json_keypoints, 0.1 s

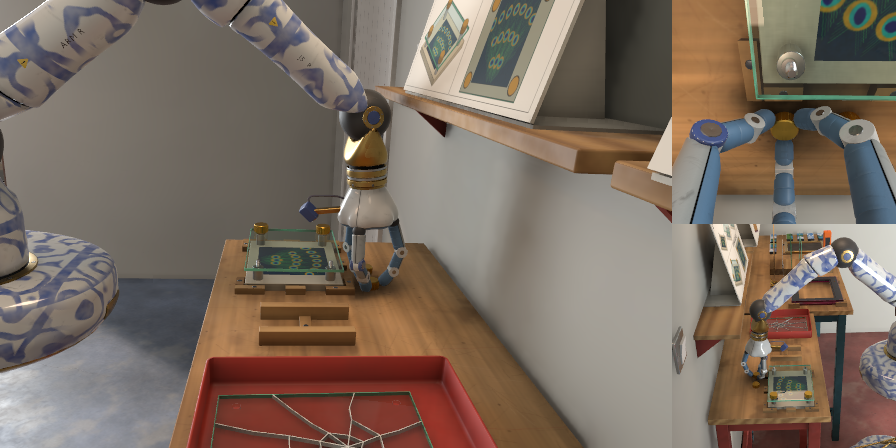R 610 70 17, 10 0 -99, 49 87 5, 22, tips 0 -18 147, 17 9 147, -17 10 147. Base. Camera 462 -717 342, 11 95 -29, 99 -10 6
{"arm": {"points": [597.2, 70.2, 136.7, 599.5, 51.8, 16.3, 620.0, 88.4, 18.4], "thumb": [0.0, -17.8, 147.2], "index": [16.5, 9.3, 147.0], "middle": [-17.4, 10.2, 147.0]}, "base": [0.0, 0.0, 0.000]}

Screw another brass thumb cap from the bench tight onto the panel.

{"arm": {"points": [597.4, 70.3, 136.3, 603.4, 58.8, 16.2, 616.3, 81.7, 17.6], "thumb": [0.0, -13.7, 144.6], "index": [11.6, 6.4, 144.0], "middle": [-12.5, 7.2, 144.0]}, "base": [0.0, -0.1, 0.000]}
